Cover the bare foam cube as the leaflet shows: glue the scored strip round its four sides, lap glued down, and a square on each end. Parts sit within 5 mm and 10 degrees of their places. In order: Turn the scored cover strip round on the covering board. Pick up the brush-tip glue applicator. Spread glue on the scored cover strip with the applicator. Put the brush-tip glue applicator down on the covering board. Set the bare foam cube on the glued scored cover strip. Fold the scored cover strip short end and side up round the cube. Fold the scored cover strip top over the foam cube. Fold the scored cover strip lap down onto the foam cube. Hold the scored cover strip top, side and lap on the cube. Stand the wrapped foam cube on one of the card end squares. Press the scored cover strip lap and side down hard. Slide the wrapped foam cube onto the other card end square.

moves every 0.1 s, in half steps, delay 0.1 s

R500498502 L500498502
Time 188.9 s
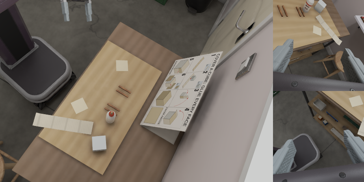C569 R395717349561573530544500410094e358608351 L471720406514550415417459462094e455623458

B504498503
B515494512
L500500498 B530488523
R504504491 B542483533
B549481538
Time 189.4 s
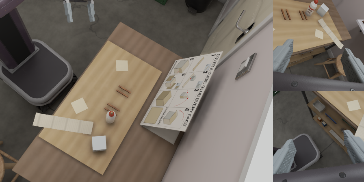C569 R403716344560573532548500412094e365608344 L477720404519550415419459458094e457623455

B551480539
B547481537
B538485530
B525490520
B511496509
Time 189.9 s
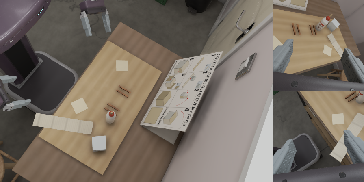C569 R430717323555573541559501419094e391608320 L495720393529551419425459448094e468623442

hold
hold
hold
hold
hold
